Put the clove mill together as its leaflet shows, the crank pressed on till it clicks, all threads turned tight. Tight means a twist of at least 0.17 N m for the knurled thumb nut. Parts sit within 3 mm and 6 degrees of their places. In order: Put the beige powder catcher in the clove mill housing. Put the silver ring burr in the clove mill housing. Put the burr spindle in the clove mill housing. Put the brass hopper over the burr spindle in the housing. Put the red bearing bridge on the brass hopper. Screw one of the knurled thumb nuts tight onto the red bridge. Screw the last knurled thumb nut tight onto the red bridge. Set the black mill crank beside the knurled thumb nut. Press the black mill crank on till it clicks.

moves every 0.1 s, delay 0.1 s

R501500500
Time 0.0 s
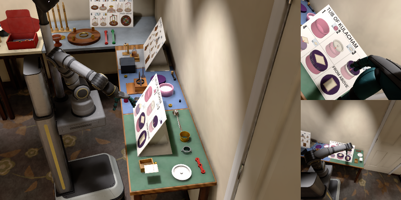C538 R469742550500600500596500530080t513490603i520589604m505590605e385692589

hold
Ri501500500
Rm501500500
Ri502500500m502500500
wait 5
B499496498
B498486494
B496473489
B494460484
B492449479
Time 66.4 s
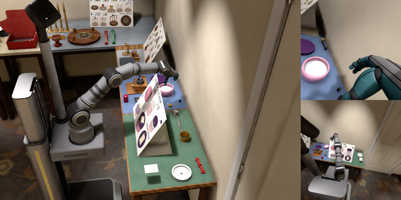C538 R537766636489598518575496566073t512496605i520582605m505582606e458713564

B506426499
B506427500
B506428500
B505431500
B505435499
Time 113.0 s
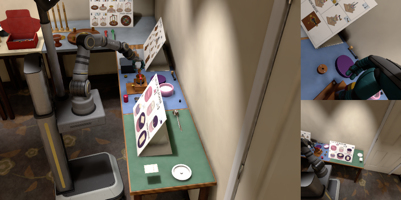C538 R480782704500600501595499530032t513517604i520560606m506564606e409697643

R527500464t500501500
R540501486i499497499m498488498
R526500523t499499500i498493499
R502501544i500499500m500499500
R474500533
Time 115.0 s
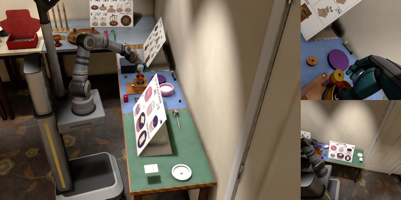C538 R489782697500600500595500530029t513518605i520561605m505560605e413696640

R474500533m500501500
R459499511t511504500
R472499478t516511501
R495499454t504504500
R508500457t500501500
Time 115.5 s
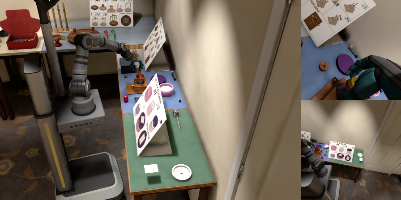C538 R481781701501600501595499531036t515519604i522563606m507572607e409696640

Rt498499500i498497500m498486498
Ri496487499m499494499
Ri498492499m500499500
Ri500498500
R501500499i501501500
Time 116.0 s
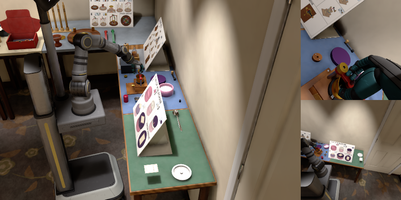C538 R482782694500600500595500530029t513518605i520559605m505560605e409694637

hold
R501500499
R502500499i500501500
Ri500501500
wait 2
R520500505
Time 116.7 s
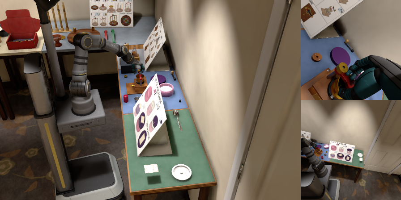C538 R482782694500600500595500530030t513518605i520561605m505560605e409694637

R535500514
R528500532
R502500545
R473499532
R458498511t510504501e472494498
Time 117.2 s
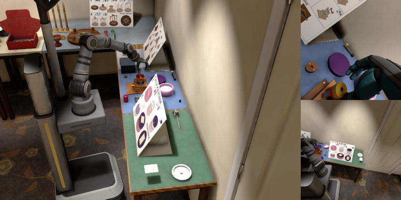C538 R488782705499600499595501530038t499510603i520561605m505560605e414700646

R472498479t517510501
R498499456t505504500
R528501464t500501500
R540501486m497488498
R527500523i498493500m499496499
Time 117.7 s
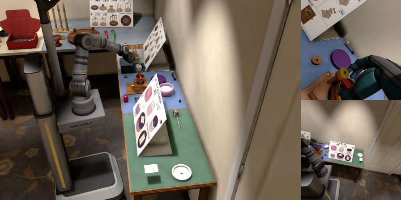C538 R486782696500600500595500530032t513518605i521564605m506562606e410695640

R502500544m500499500
R473500532i500499500m500501500
R458498511t511503501
R472498479t518510501
R499500455t505504500i500501500
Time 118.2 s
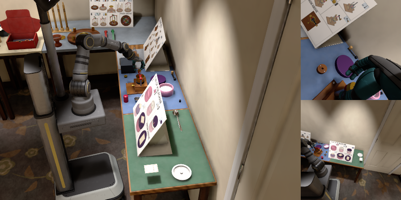C538 R480782704500600501595500531033t513517605i520560605m506565606e408697643

R528501463t500501500m500496499
R540501486m498488498
R527499524i498493499
R502500544t499500500m500499500
R473500532i500499500
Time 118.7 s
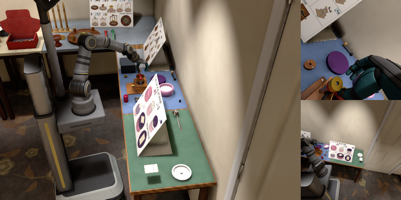C538 R491782702499600499596501530033t503514604i520560605m505560605e414700645

R458499511t510504500
R473499478t516510500
R499500455t505504500
R528501463t500501500
R540501486m498488498
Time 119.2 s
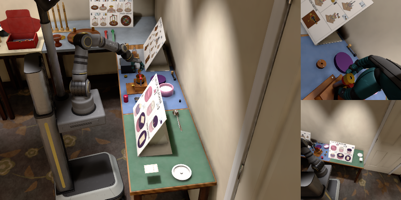C538 R484782696500600500595500530034t514518604i522566606m506564606e410695640

R526499524i498493499m499496499
R502500544i499499500m500499500
R473500532m500501500
R459499511t511503501
R472499479t517510501
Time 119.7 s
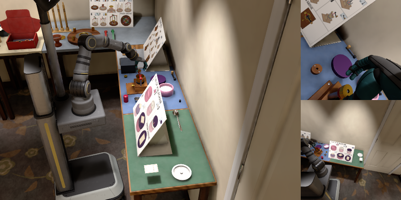C538 R483782706500600500595500530033t509515604i520561605m505561605e410699645

R499500455t505504500
R528500463t500501500
R541501485m497487498
R527499524i498493499m499495499
R503501545i500498500m500499500
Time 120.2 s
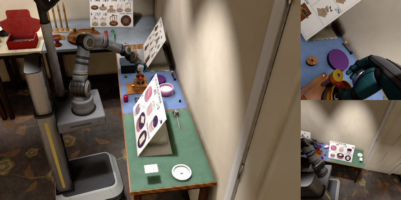C538 R490782696500600500595500530030t513518604i520562606m505560605e412696640

R480500535500496500500
R470499517501492500500
R479499498502489500500t520505503
R499501482500490499500t518507501
R509501480500493500500t505502500
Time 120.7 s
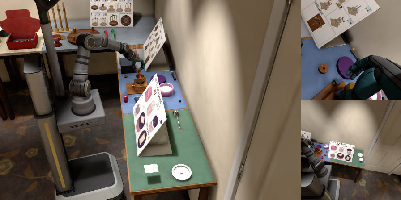C538 R484782704500600500591500540029t514519605i520560606m505560605e413697642

Rt500499500
Rt497499500
hold
hold
R499499499500501500500t499505500i500494500m500495500
R497499499500502500500
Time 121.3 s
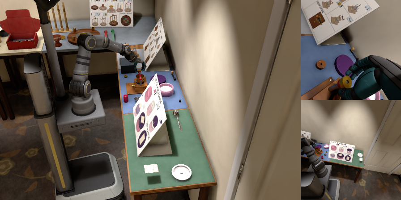C538 R485782701500600500590500543029t513518605i520560606m505560605e414696640

R497500499500501500500t500505500i500493500m500495500
R499500499500499500500t500504500i500498500m500495500
Rt500504500m500500499
Rt500504499i499494499m500497499
Rt501515495i498488497m500491497
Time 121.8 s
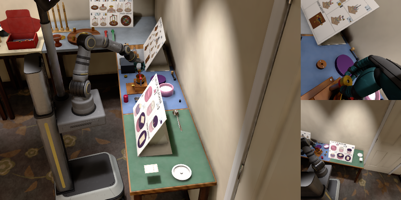C538 R485782701500600500590500543019t513525605i520556606m505556605e413696640

R500500499500501500500t503525489i497482494m499486494
R500500499500508500500t503528487i497481493m499485493
R500500499500515500500
R500500499500521500500
R500499499500522500500
R500499499500523500500t506526488
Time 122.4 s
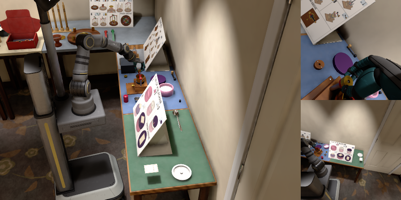C538 R485782701500600500597500526016t510526604i520554606m504555605e409699645

R500499498500522500500
R500499498500518500500t510526488m500484493
R500499498500514500500
R500499498500510500500
R500499498500509500500
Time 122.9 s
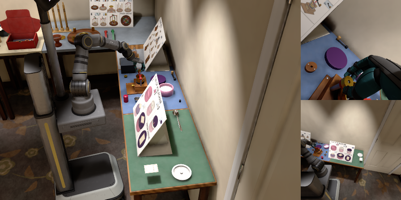C538 R485782702500600500600500500015t507526603i521553606m505556605e407702650

R500499498500508501500t512527488
R500499498500508501500
R500499499500500500500
hold
Rt514528488
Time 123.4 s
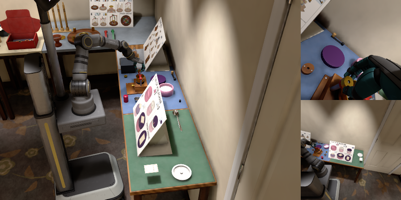C538 R485782702501600500600500493015t508526603i521553606m505556605e406703651

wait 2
Rt513527488i497484494
R500499499500502500500t507513496i498492497m499492497
Rt499500500i499500500m500500501
Rt500499500i499501500m500501500
R500499499500500500500t501499500i500502500m500501500
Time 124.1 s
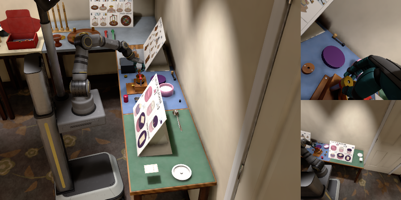C538 R485782702501600500600499493018t507524604i521554606m505557606e406703651

Rt501498500i500502500m500502499
R500498499t501497500i500503500m500503500
R500490499t502492500i499509499m500508499
R500482499501500500500t503493500i499507499m500505499
R501483499t503495501i499504500m500502500
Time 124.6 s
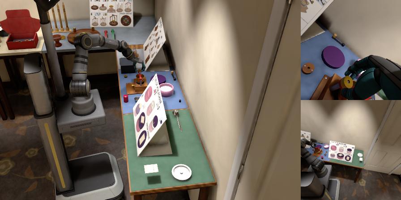C538 R484781702501600500600499493027t509520604i521559606m505562605e406703651

Rm500498500
R501498499t502500500i500499500
Rm500499500
hold
R500499500t500499500i500501500m500501500
R494495508
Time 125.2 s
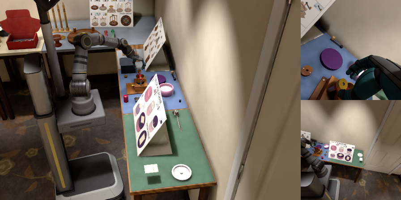C538 R484777702501600501600499493034t513516604i520563605m505563605e406701649

R487492518
R476493529
R469498535
R463508537500502500500
R462518535500503500500
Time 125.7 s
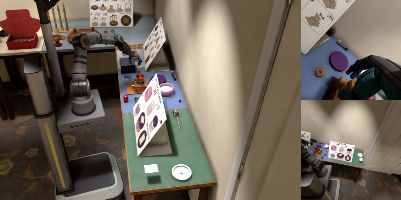C538 R476776712501600501600499493035t512515604i520563605m505564605e404703651

R464530531500505500500
R467538527500505501500
R474543521500504501500
R479545516500502501500
R488540509
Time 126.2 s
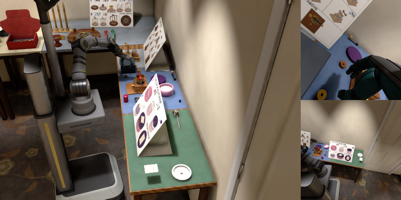C538 R460792726500600500599500486035t512515604i520563605m505564605e398716663

R494532504
R498519501
hold
hold
R501500499
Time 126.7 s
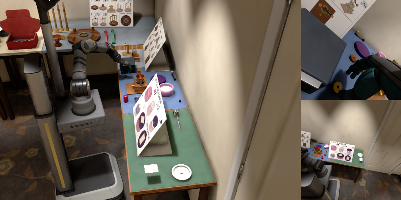C538 R458801727500600500599500486035t512515604i520563605m505564605e398721666

hold
R501501499
R501509498
R501518497
R501525497
R501524499
R500516499
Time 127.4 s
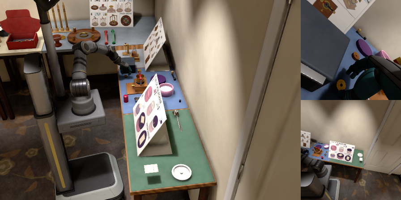C538 R459808727500600500599500486035t512515604i520563605m505564605e398724667

hold
R500501499
hold
hold
Rt500505500i500495500m500495500
hold
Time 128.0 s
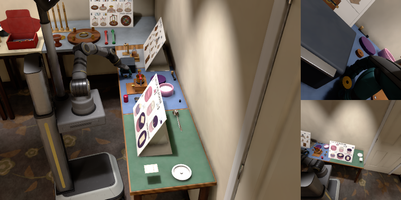C538 R458811727500600500599500486033t512516604i520562605m505562605e398725668

Ri500495500m500495500
Rt500504500i500495500m500495500
Ri500495500m500495500
Rt500504500i500494500m500495500
Rt500501500i500496500m500495500
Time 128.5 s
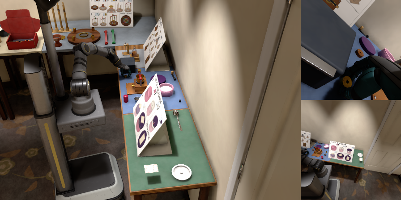C538 R458811727500600500599500486020t513521604i520555606m505554605e398725668

Ri500498500m500499500
Rt501505499i499497499m500499499
Rt501510498i499496499m500498499
Rt501512497i499494498m500496498
hold
R502492498t501512497i499493498m500495498
